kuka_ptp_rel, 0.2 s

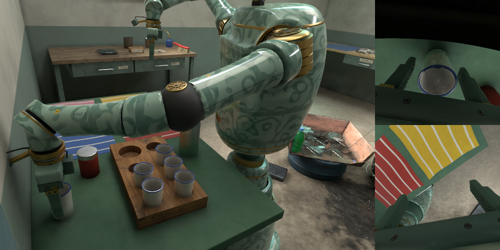R joints -8 122 11 117 -89 81 -173, 405 -388 1062, 5 0 -100, 0 -100 0, 110. L joints 80 32 -82 48 109 -95 60, 616 331 852, 0 -1 -100, 27 -96 1, 76. Torso joints 319. Base. Camera 383 805 1297, -13 -88 -45, -99 11 6

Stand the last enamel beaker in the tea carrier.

L: PTP_REL {A1 0.01, A2 0.13, A3 -0.03, A4 0.34, A5 0.06, A6 -0.09, A7 0.25}
L: GRIP(71.2)
